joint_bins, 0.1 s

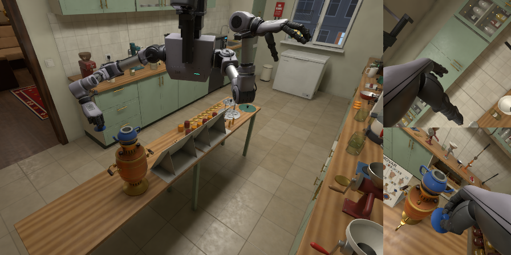R joints 3 67 108 94 -73 -44, 441 -433 469, 0 0 -100, 51 86 0, 11, tips 14 32 124, 21 58 125, 5 57 125, -12 43 56, -28 40 51. L joints 72 17 118 137 110 164, 511 433 955, 27 67 -69, -50 -51 -70, 96, tips 15 12 123, 26 -105 124, 5 -106 125, -16 -106 122, -40 -102 103. Torso joints 696. Base. Camera 1314 210 1117, -82 -12 -55, -16 99 4

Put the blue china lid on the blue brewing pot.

135 122 139 119 121 145 0 128 128 128 128 128 128 128 128 128 128 128 128 128 128 128 128 128 128 128 128 128 255 128 128 128 128 128 128 128 128 128 128 128 128 128 128 128 128 128 128 128
